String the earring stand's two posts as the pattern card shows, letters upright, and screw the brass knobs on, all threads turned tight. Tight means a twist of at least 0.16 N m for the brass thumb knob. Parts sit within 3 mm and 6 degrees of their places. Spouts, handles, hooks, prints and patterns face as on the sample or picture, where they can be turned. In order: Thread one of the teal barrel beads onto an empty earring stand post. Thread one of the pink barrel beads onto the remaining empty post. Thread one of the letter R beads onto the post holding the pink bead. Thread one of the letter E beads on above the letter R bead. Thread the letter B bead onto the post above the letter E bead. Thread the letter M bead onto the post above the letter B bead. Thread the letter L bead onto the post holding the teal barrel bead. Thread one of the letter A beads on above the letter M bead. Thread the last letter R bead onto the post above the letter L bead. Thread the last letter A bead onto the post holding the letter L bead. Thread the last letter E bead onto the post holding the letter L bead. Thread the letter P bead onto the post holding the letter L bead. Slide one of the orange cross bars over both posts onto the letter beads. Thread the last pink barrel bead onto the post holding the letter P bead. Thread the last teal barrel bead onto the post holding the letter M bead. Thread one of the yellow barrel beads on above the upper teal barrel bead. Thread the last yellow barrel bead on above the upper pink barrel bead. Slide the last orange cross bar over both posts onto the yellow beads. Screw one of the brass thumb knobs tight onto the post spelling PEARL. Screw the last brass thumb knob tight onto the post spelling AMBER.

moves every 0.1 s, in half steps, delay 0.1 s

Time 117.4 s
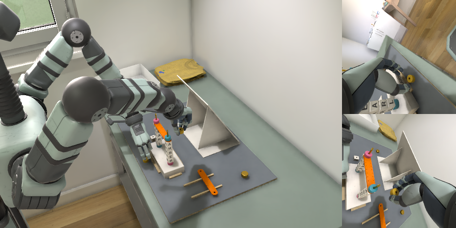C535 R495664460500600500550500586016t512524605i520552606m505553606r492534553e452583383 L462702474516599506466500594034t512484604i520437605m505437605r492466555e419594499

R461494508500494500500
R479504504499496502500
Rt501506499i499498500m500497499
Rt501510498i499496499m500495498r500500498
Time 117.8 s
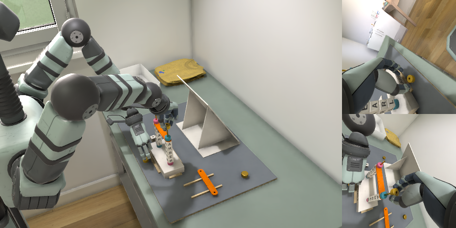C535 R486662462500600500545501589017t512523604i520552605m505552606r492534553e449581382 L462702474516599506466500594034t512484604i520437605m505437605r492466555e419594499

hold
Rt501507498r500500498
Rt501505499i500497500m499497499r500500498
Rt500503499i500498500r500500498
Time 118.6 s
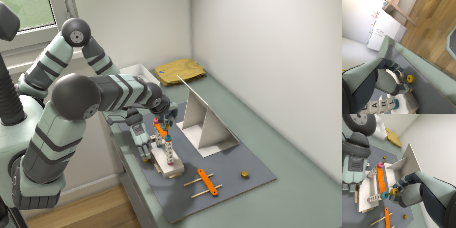C535 R486662462499600499545501589015t513524604i520552605m505552605r492535550e449581382 L462702474516599506466500594034t512484604i520437605m505437605r492466555e419594499

R498508499500500497500t500505499i500498500m500498499 L498518499
R498510499t500506499 L497526500
R497510500t500505499r500500499 L498526499
R497510500t500503499 L498520499
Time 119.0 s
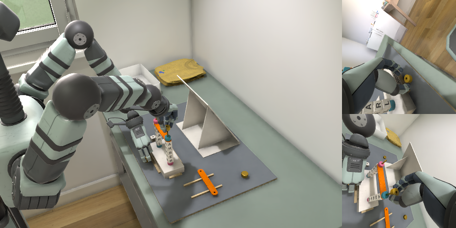C535 R486664462501600500545500589015t513524604i520552605m505552605r492535552e449581382 L462706474516599506466500594034t512484604i520437605m505437605r492466555e421596500

R498514499i500499499 L498512499
R498522499t500502500m500499500r500500501
R497524500t500502500i500499500r500500502
R497520500t500505499i499498500m500498499 L497500500
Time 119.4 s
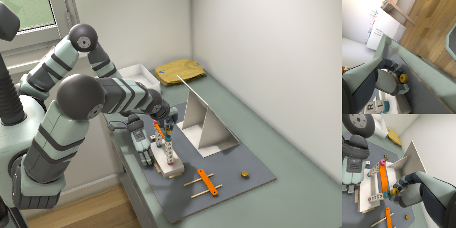C535 R486668462501600500545500589016t513524604i520552605m505552605r492535551e451582383 L463709474516599506466500594034t512484604i520437605m505437605r492466555e423599500

R498512499t500504499r500499500
Rt500503499m500498499r500500499
Ri500499500
R497498500t500502500m500499500r500500501 L498498499
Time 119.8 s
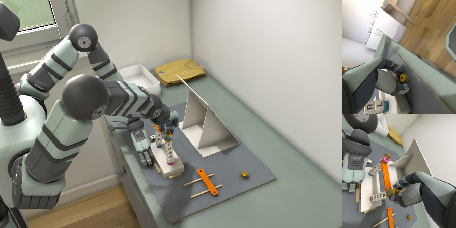C535 R486671462501600499545500589016t513524604i520552605m505552605r492534552e452583384 L462709474516599506466500594034t512484604i520437605m505437605r492466555e423599500

hold
Rt500502500
Rr500500501
Rt500501500 Lt500498500i500501500m501502500
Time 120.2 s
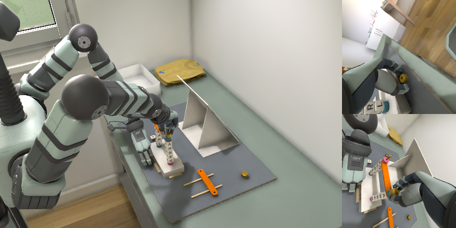C535 R486671462501600500545500589016t513524605i520552606m505552606r492534553e452583384 L462709474516599506466500594034t512484604i520437605m505437605r492466555e423599500

Ri500499500m500499500 Lt500495500i500505500m501505500
R498500499t500499500i500501500m500501500r500500499 Li500508500m500505500
Lt500496500i500504500m500505500
Rt500499500i500502500m500502500 Lt500496500i500504500m500505500
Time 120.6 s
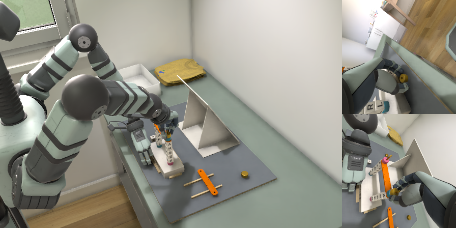C535 R486671462501600500545500589017t513523605i520552606m505553606r492534553e452583384 L462709474516599506466500594026t513480604i520441605m506441605r492466555e423599500

R497500500t500499500i500502500 Lt500496500i500503500m500504500
R498500499t500497500i500504500m500504500r500500501 Lt500497499i499502500m500502499
R502500497500504500500t500494500i500507500m500507500r500500502 Lt501484495i499508498m499508497r500500498
R512502491500508500500t500493500i500509500m500508500 Lt500499500i500501500m500501500r500500501
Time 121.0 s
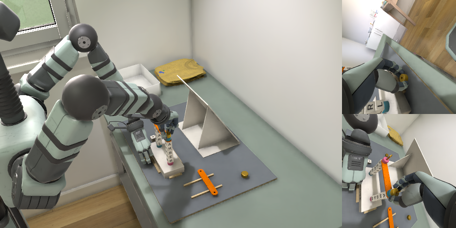C535 R486671462501600500545500589021t513521605i520555606m505555606r492534553e452583384 L462709474516599506466500594017t513476604i520446605m505446605r492466555e423599500

R524510485500514500500t500496500i500506500r500500502 L498488499500498500500t501493498i499504499m500504499r500500499
R536518479500520500500 L498474499500494500500t502483494i498509497m500509496r500500498
R544530471500528500500 L498452499500486500500t502477491i498511496m499511495
R548538466500532500500 L499430502500482497500t502481493i499510497m499509496r500500498
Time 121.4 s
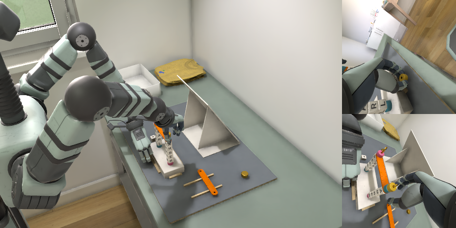C535 R492673459501600499554500584035t512516605i520563606m505563606r492534555e454584385 L462707474516599506464500593014t513474604i519447605m505447605r492466554e422597500

R548544466500532500500 L502412504500478500500t502482494r500500498
R546546465500532500500 L505402506500474500500t501484495i499509498r500500498
R545550466500534500500 L512400511500470500500t501487496i499507498m501507498r500500498
R545552466501534498500 L516402515500470500500t501491497i499505498m501505498r500500498
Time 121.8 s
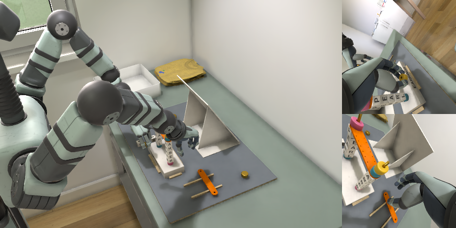C535 R502683452500600499573501569035t512516605i520563606m505563606r492534555e459589387 L463689475515598509449500586013t513473604i520447605m504448604r492466551e409584495

R543552470501532498500 L526404522500468500500t500494498i499504499m501503499r500500498
R539552472500532500500 L532410527500468500500t500496499i500502499m500502499r500499498
R534548478500528500500 L537426530500470500500t500496499
R528540483500524500500 L539446532500474500500r500499499
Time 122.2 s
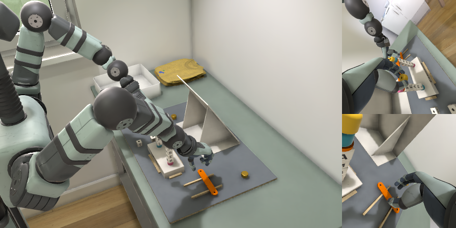C535 R512695445500600500588500548035t512516605i520563606m505563606r492534555e465595391 L469668479512598512430500571014t513474604i520447605m505447605r492466549e395575490

R517528490500518500500 L531474526500482500500t500493498i499503499m500503499r500499499
R509518494500510500500 L518498516501490498500t501490497i499504499m500505498r500499499
L506506509t501489497i499505499
Lt501488497i499506499m500506498
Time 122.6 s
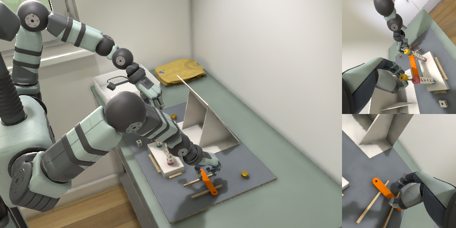C535 R517702443499600500593501536035t512516605i520563606m505563606r492534555e469600394 L476662485510598514421500561014t513474604i520447605m505447605r492465548e394575489

R496498499 Li499506498
Lt501489497
R497500500500502500500 Lt501492498i499505499m499505499
Lt501494498i499503499m500504499
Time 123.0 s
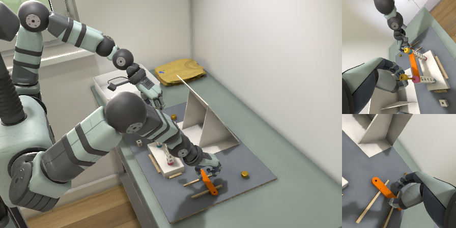C535 R517702443499600500593501536035t512516605i520563606m505563606r492534555e469600394 L476662485511598514420500560014t513474604i520447605m506447605r492464547e394575489

Lt500495499m500503499
Lt500497499i500502499m500502499r500500501
Lt500498500i500501500r500500502
R498504499 L498504499496500502500m500501499r500501502
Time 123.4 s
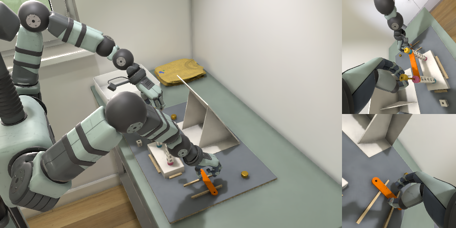C535 R517702443499600500594501535035t512516605i520563606m505563606r492534555e469600395 L476662485511598514420500561015t513475604i520447605m505447605r492464547e394575489

R498512499 L499508502493500502500t500496499m500502499r500501502
R499522502 L500508503496500502500t500496499
R499526502 L499510502t500497499m500501500r500500501
R498522499 L498510499t500498500r500500501
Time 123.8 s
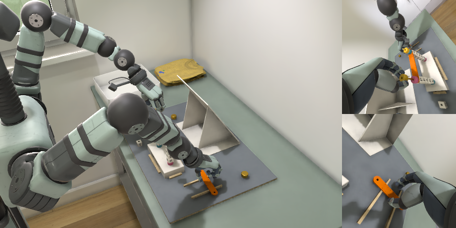C535 R517705443499600500594501535035t512516605i520563606m505563606r492534555e470602396 L476664485509599511420501561015t513475604i520447605m505447605r492465550e396576491

R498516499 L497512498r500500502
L497520500t500498499
L497526500t500498499
L497522500i500501500
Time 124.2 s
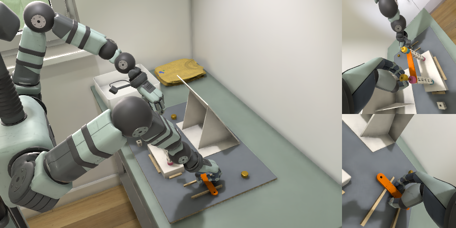C535 R517709443499600500594501535035t512516605i520563606m505563606r492534555e471605397 L476667485509599512420500561016t512476605i520447605m505447605r492465552e398577491

L497514500t500497499
L497508500t501493499i500503499m500503499
Lr500500498
Lt501493499i499504499m500504499
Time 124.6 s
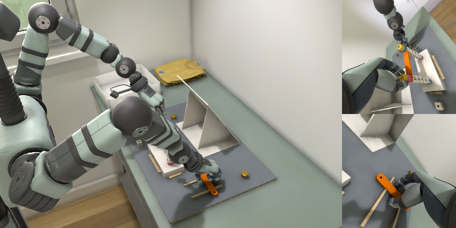C535 R517709443499600500594501535035t512516605i520563606m505563606r492534555e471605397 L476671485509599512420500561015t513475604i520447605m505447605r492465552e400578492

R498500499 L498498499t500494499i499503500r500500498
Lt500496499i499502500m500503499
Lt500497499m500502499
R497498500t500506500i500495500m500495500 Lt500498500i500501500m500501500
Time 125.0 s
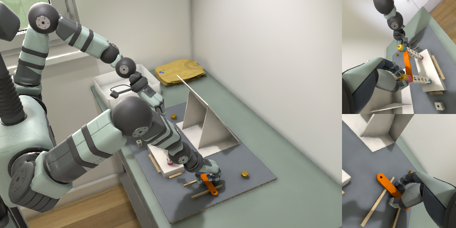C535 R517709443499600500594501535035t512516605i520563606m505563606r492534555e471605397 L476671485509599512420500561015t513475605i520447606m505448605r492465550e400578492

Rt500508500i500493500m500494500 L497500500t500499500i501500500m500500501
Rt500508500i500493500m500494500 L497502500t501500500i500499500m500499500
Rt500505499i500496499m500497499 Lt500501500
Rt501516495i499491498m499492497r500500498 Li500498500m500499500
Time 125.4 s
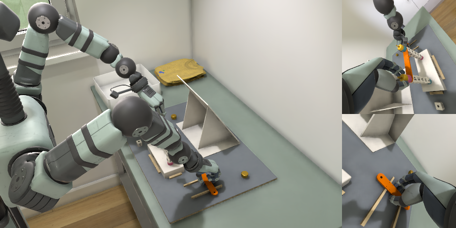C535 R517709443499600500594501535021t513523605i520556606m505557606r492534555e471605397 L476671485509599512420500561017t513476605i520446606m505447606r492465550e400578492

Rt500504499i500497499m500498499r500499500 Lt500501500m500498500
R498492499t501508498i499494499m500495499r500500499 L502498504500498500500t500504500i500495500m500494500r500500501
R498484499t502515495i499491497m500492497r500500498 L507500510499494502500t500508500i500492500m500492500r500501503
R495466496 L515504526497488500500t500509500i500491500m500491500r500501504
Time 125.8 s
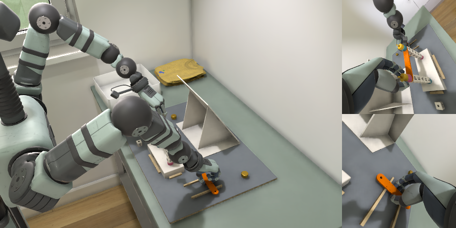C535 R517708443499600500594501535017t512525604i520554605m505555605r492534554e471605396 L477671486509599512420500560023t513479605i520443606m505443606r492465550e400578492

R491444496t502514496i499493498m500494498r500500498 L525508544497480500500r500501504
R483426502t501512496r500500498 L530516560496472502500
R474416515t501511497i499494499m500495499r500500498e464454488 L530524573495466504500
R466416532t501509498i499495499r500500498 L528532579493464502500r500500501
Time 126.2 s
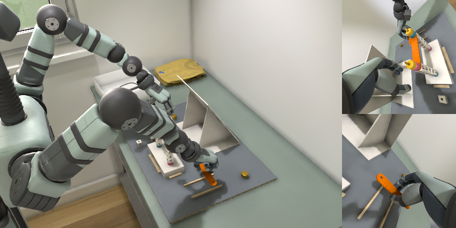C535 R515695443499600500594500535017t512525604i520554605m506555605r492534551e466597393 L482674497505599510411500545038t513486605i520435606m505435606r492467555e404581496

R462422547500498500500t501508498m499496499r500500498 L525538584494464501500
R460426557t501506499i499496499m499497499r500500498 L519542584494466501500
R458430559t501505499i499497499m500498499r500501499 L516546582494466501500
R456432559t501504499i500498499 L513550580494464501500
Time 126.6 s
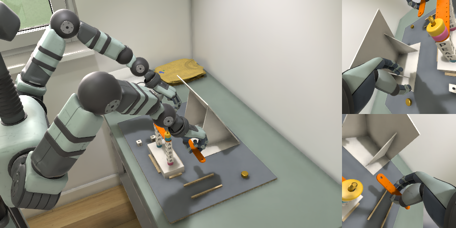C535 R507678453500600500593500536017t512525605i520554605m505555605r492534549e457588395 L487683515501600506402500520039t513486605i520435606m505435606r492467555e410587504

R451436558500498500500t501503499m500499499r500501501 L511554578494464501500
R446442559500496500500i500499500r500500502 L509556574496466499500
R437450558t500505499i499498500r500500502 L506556565496470499500
R433464550500496500500t500509498i499496499m500497499 L502546547496476499500
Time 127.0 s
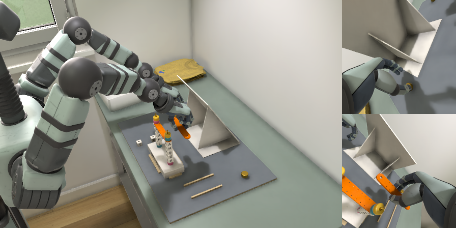C535 R495665466500600500593500537018t513524604i520555605m505555605r492535550e446582401 L490695532500600501400500493039t513486605i520435606m505435606r492467555e416597512

R434484535t501512497i499494498m500495498r500500499 L500532527498484499500
R444498521500498500500t501510497r500500498 L499516512500492500500
R463506510500498500500t501509498 L499506502
R482508504m499496499r500501498
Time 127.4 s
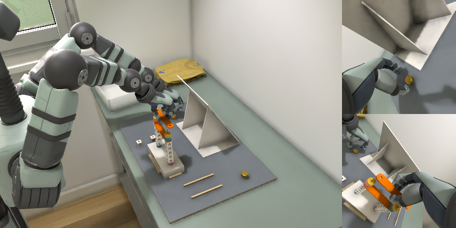C535 R482662473500600500592500539017t512525604i520554605m506555605r492535549e438579406 L490702538499600499401499483039t513486605i520435606m505435606r492467555e419603516

R493504500
Rr500501498
Rt501508498i500496499
Rt501507498m500497499
Rt501506498i500497499m500498499r500500501
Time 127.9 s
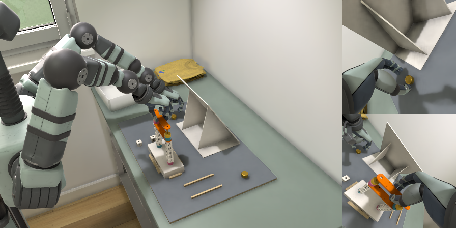C535 R481663474500600500592500539017t512525605i520554605m505555605r492536547e437579407 L490702537499600500401499483039t513486605i520435606m505435606r492467555e419603516

Rt500505499
Rr500499502
Rt501510498i499495499m500496499
Rt501512497r500500499
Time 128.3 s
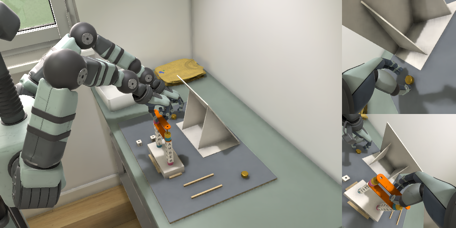C535 R481663474500600500592500539018t512524605i520554605m505555605r492535549e437579407 L490702537499600500401499483039t513486605i520435606m505435606r492467555e419603516

Rt501511497
R500500497t501508498 L500496497
Rt501505498i499496499m500497499
Rt501504499i500497499m500498499r500500501 L500498497
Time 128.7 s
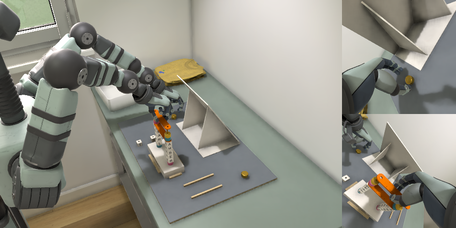C535 R481664474500600500592500539017t512525604i520555605m505555605r492536547e438579407 L490702537499600500401499483039t513486605i520435606m505435606r492467555e419603516

Rt500503499r500499502
Rt500506498m500497499
Rt501510498i499495499m500496499r500500501
Rr500501499 Lt500503500i499496500m500503498
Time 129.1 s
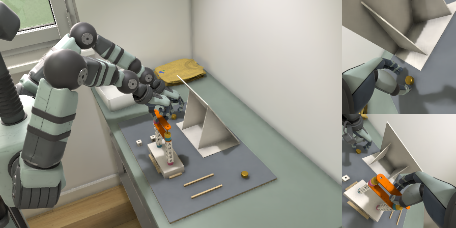C535 R481664474500600500592500539018t512524604i520554605m505555605r492535549e438579407 L490702537499600500401499483039t513486605i520435606m505435606r492467555e419603516

Lt500510501i497488501m499515489
Rr500501498 Lt500518500i495481500m499526473
Lt500520498i495481498m500523467
Lt500514497i495489497m501512473
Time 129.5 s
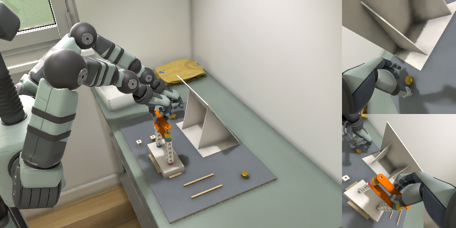C535 R481664474500600500592500539017t512525605i520554605m505555605r492536547e438579407 L490702537499600500401499483049t512500606i516419606m504457586r492467555e419603516

Li497495498m501503483
hold
Lm500500496
hold
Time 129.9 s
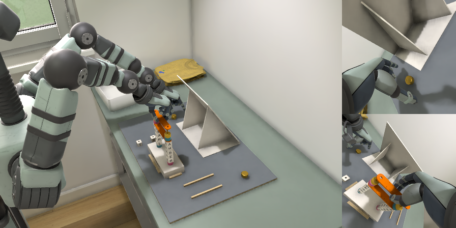C535 R481664474500600500592500539017t512525605i520554605m505555605r492536547e438579407 L490702537499600500401499483060t512510603i513411604m505463563r492467555e419603516

Rt501506498i500496499m500497499
Rt501505498i500497499m500498499r500499501
Rt500503499r500499502
Ri499498500r500499503 Lt500499501i500503501
R498500496501502498500t501507498i499497499m500497499 L500502497t500491502i500508502
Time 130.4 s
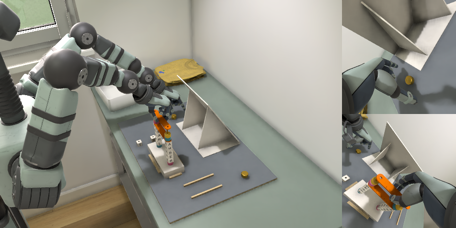C535 R481664474500600500592500539018t512524604i520554605m505555605r492535548e438579407 L490702537499600500401499483060t512510603i513411604m505463563r492467555e419603516

R497504498502506497500t501512497i499495499m500495499r499500500 L500508497t500487501i500511501
R497508498504504498500t501511497m500496499r500501498 L498518499501498498500t500486501i500512501
R498510499503502500500t501511497i499494498m500495498 L498526499t500489500i500511500
R500510497t501510497 L498526496t500490500i500510500
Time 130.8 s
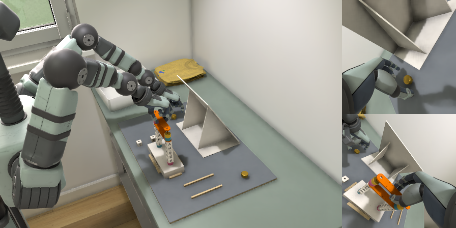C535 R481665474501600501593498537017t512525604i520554605m505555605r491536548e437579408 L490705537500600500402500482040t512497605i513424606m505463563r492467555e420605517

R498512499t501508498i500495499m500496499r500500499 L500518497t500498500i500500499
R498512499i500496499 L498512499t501487499i501511499m500500498r500500499
R498510496t501510498i500495499 Lt500501500i500502500m500500499r500499500
R498508496t501509498 Lt500499500i500504500
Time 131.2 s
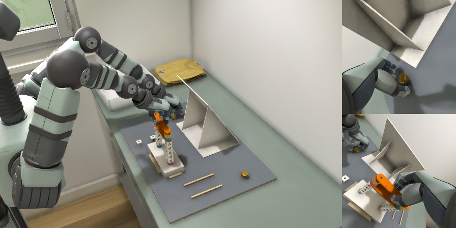C535 R481668474501600501593498536017t512525604i520554605m506555605r492536547e438580409 L490709537500600500402500482025t513487604i513434605m505463562r492466555e422608517

Rt501507498i499496499 Lt500495499i500507499
Rt500505499i499497499m499497499 L498498496t502479496i502520496m500500498r500500498
Rt500504499m499498499r500500502 Lt500499500i500500501m500500501r500501500
Rt500503499i500498499m500499499r500499503 Li499492501
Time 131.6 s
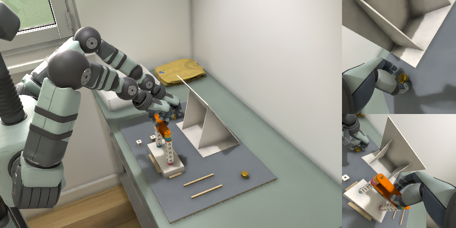C535 R481669474501600501593498537018t512524604i520554605m505555605r491536547e439580409 L490709537500600500402500482011t513478603i514445604m505463561r492466554e422608517

Rt500503500i500499500r500499503 Lt499510501i499489501r500500501
Rt501504499i500498500r500499503 Lt500505500i500495500
Rt501508498i499496499m500497499r500500501 Lt500499500i499500500
Rt500504499i500498499m500498499 Lt500494500i500505500
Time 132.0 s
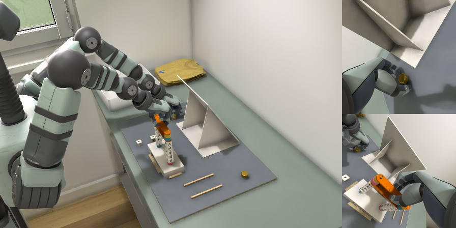C535 R481669474501600501593498537018t512524605i520555606m506555605r492535551e439580409 L490709537500600500402500482025t513487604i513434605m505463562r492466555e422608517

R498500499t500499500i500500499m499500500r500500499
Ri500501500m500501500r500500499 Lt500495500i500505500
Rt500499500i500501500 Lt500496500i500505500
R500500497t500499500i500502500m500502500 Lt500496500i500505500
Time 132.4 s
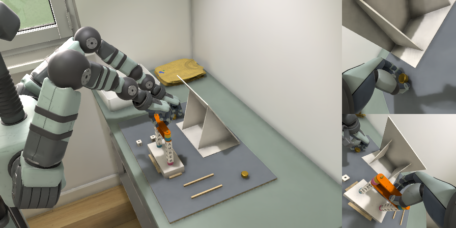C535 R481669474501600501593498537020t512523605i520556605m505556605r492535550e439580409 L490709537500600500402500482016t513481604i513440605m505463562r492466555e422608517

Rt500498500i500502500m500502500 Lt500496500i500505500
R502494494t500494500i500505500m500505500 L498492499t500496500i500505500
R508486489500498500500t500491500i500508500m500508500r500499503 L500484497t500500499i500501500
R526478482500494500500r500499504 L497470490t500495498i501506498m500500499
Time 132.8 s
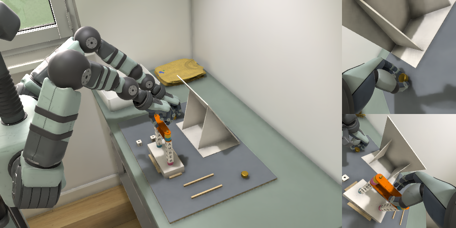C535 R482668473501600501593499537028t512519605i520559605m505560605r492535550e439580409 L490708537500600500402500482012t513478605i513444606m505463562r492466555e421607517

R549472474500492500500r500499504 L494454481t501489497i502511496m500500497r500500497
R570482470500488500500 L491440468t501486497i502514496
R585500466500484500500 L488432456i501512497m500500497
R592520467500484500500r500500501 L485432446500498500500t501486496m500500497r500500498
